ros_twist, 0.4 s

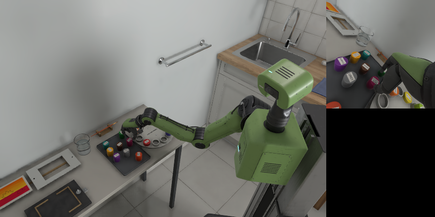R 628 -289 73, 6 -3 -100, 93 -36 7, 26, tips 15 19 124, 14 76 125, 7 43 73, -10 40 65. Base. Camera 376 678 1117, 6 -76 -65, -99 -11 4

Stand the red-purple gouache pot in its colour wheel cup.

twist: {linear: {x: 0.000, y: 0.002, z: -0.009}, angular: {x: 0.00, y: 0.00, z: 0.00}}
gripper: {position: 0.026}
thumb: {thumb_x: 0.000, thumb_y: 0.000, thumb_z: 0.000}
index: {index_x: 0.000, index_y: 0.000, index_z: 0.000}
middle: {middle_x: 0.000, middle_y: 0.000, middle_z: 0.003}
ring: {ring_x: 0.000, ring_y: 0.000, ring_z: 0.000}
cmd_vel: {linear: {x: 0.000, y: 0.000}, angular: {z: 0.000}}
